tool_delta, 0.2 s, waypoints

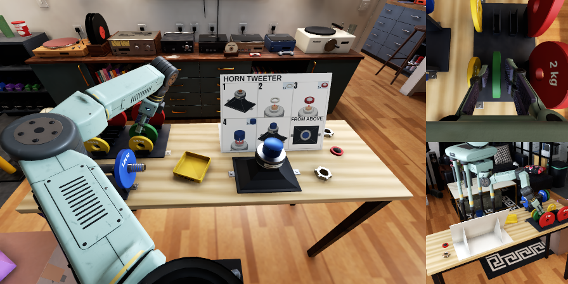R -282 446 553, -53 85 -1, -4 -1 100, 32. Base. Camera 1352, 0 70 72, 100 0 0

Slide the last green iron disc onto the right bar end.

R500500500500500500468
